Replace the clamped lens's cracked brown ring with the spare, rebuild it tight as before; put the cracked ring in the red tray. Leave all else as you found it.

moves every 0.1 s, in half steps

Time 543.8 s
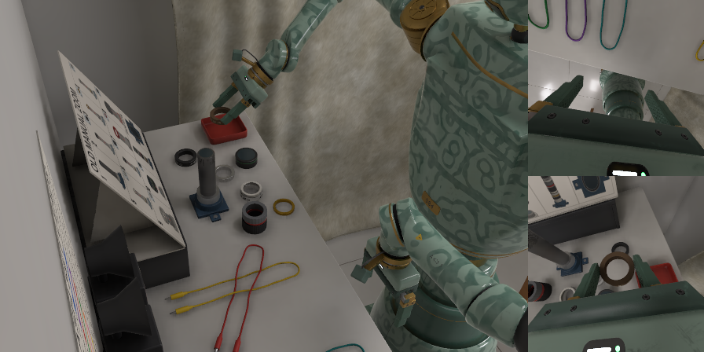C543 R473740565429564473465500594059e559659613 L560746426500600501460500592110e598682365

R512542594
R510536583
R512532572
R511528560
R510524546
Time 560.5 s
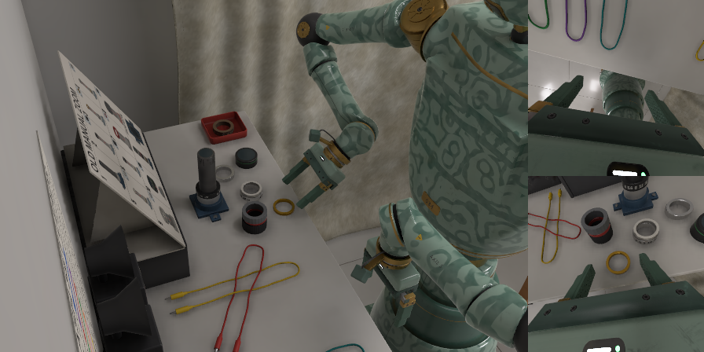C543 R519762513429565473465501593080e533690586 L560746426500600500460500592110e598682365

R490508497
R482516493
R480524490
R481526492
R485526494
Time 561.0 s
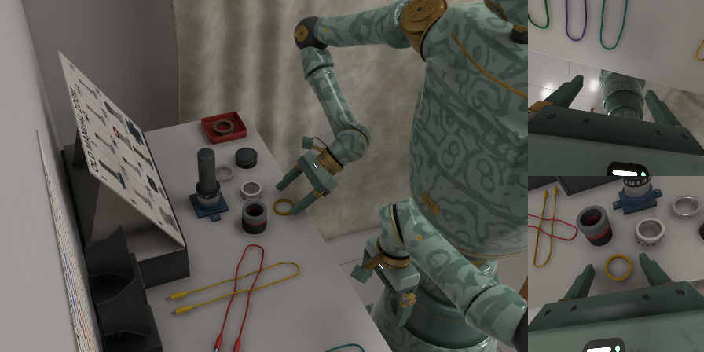C543 R515767511429565473465501594080e531692583 L560746426500600500460500592110e598682365

R490520497
R494512499
hold
hold
R500500500500500500460
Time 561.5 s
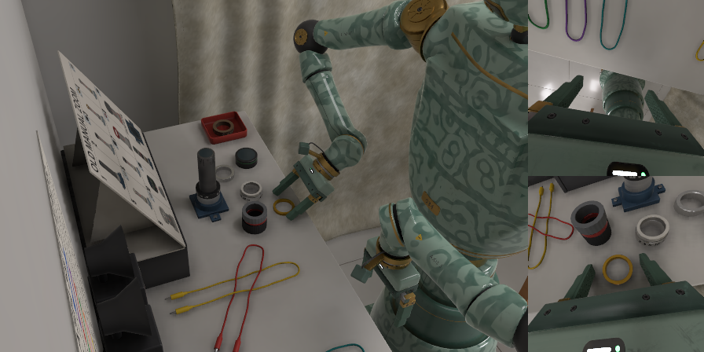C543 R513770511429565473465501593080e531693582 L560746426500600500460500592110e598682365

R500500500500500500460
R502500499500500500460
R502498499500500500490
R500498500500500500490
R500498500498500501490
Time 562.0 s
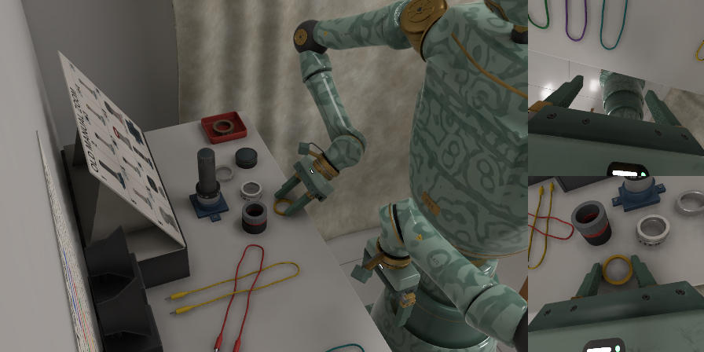C543 R513770511429565473465501593053e531693582 L560746426500600500460500592110e598682365

Re496498495
R501500502
hold
hold
hold
R500490500
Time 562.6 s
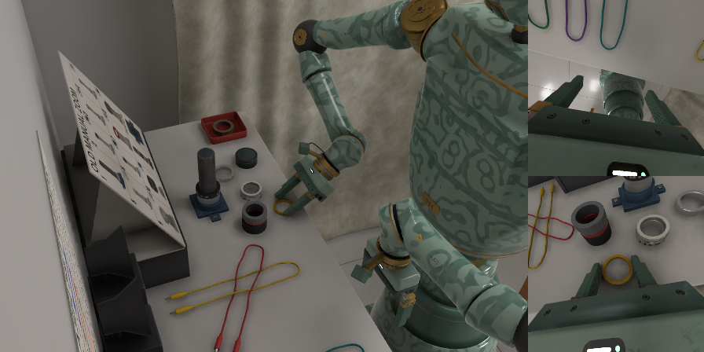C543 R513770511429564472465501593053e530693581 L560746426500600500460500592110e598682365

R498478501
R490456503
R478438507501500502500
R463426511
R451418515
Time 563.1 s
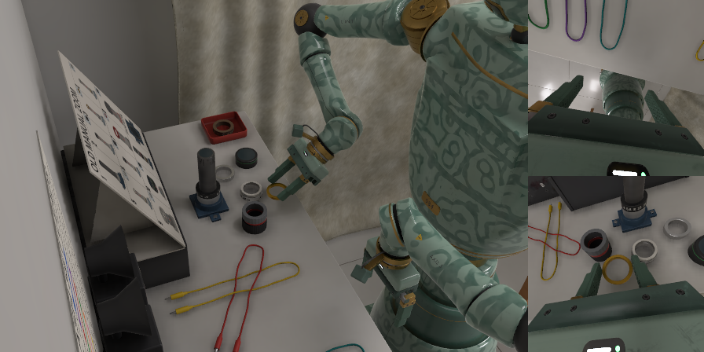C543 R507755513428564473464500593053e531685587 L560746426500600500460500592110e598682365

R443414518
R442414519
R441416518
R439414519
R442418519
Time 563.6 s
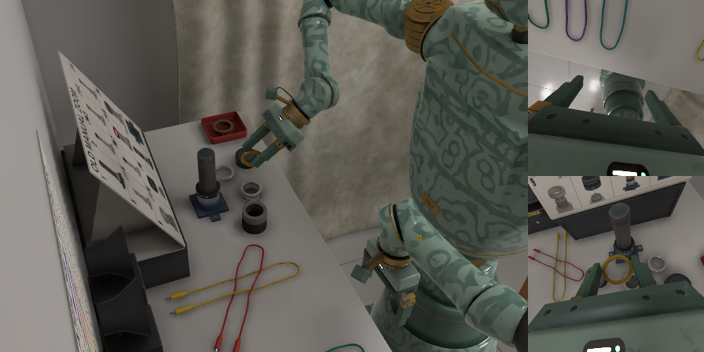C543 R492733518428564473464500593053e536669598 L560746426500600500460500592110e598682365

R448424517
R461442512
R476462508
R488482504
hold
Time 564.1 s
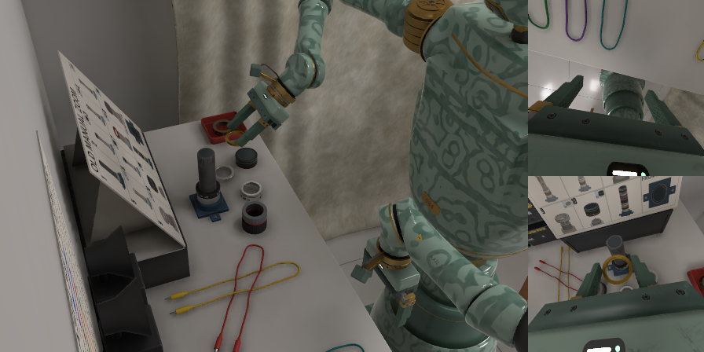C543 R484722520428564473464500593053e540664602 L560746426500600500460500592110e598682365

R500498500
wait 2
R496500498
R489500496
R478502491e483492488
R467502487
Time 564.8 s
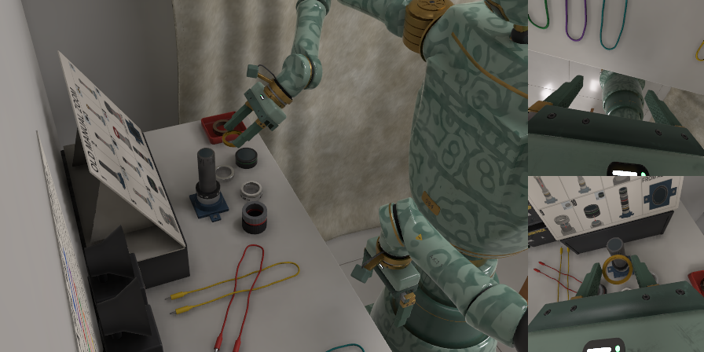C543 R482722519428564473464500593053e538664601 L560746426500600500460500592110e598682365

R455504484
R451506482
R453506481
R458506484
R469508489
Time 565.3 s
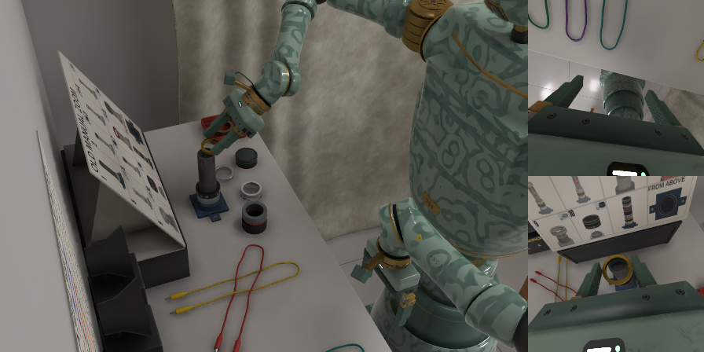C543 R469724514428564473464500593053e531664594 L560746426500600500460500592110e598682365

R481508492
R490506497
R497504500
hold
hold
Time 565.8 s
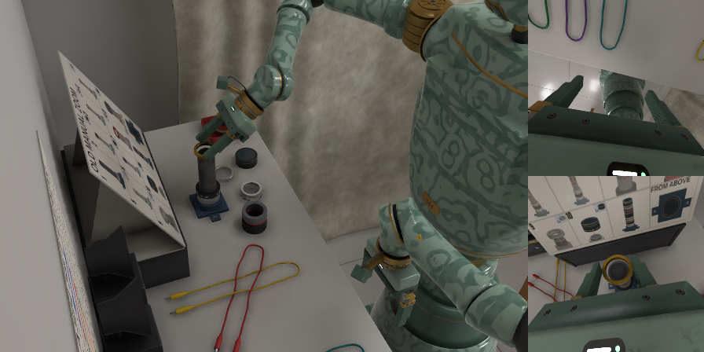C543 R466726513428564473464500593053e529664592 L560746426500600500460500592110e598682365

hold
R501500502
R503504500
R503506500
R503508500
R501508502
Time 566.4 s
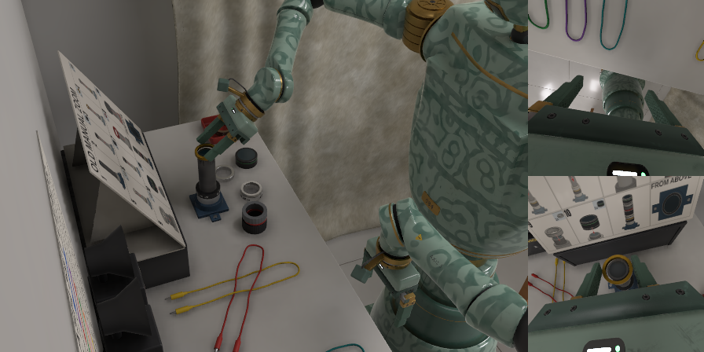C543 R467728513428564473464500593053e529665592 L560746426500600500460500592110e598682365

R500508500
R500508500
R501510502
R501508502
hold
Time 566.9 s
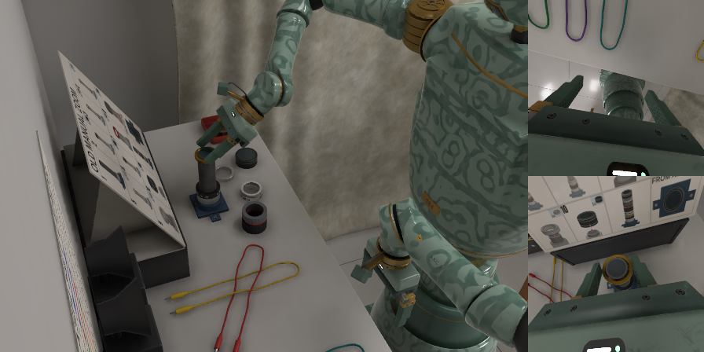C543 R466730514428564472464500593053e529666591 L560746426500600500460500592110e598682365

hold
hold
R503506500
R503516500
R502532499
R502546499
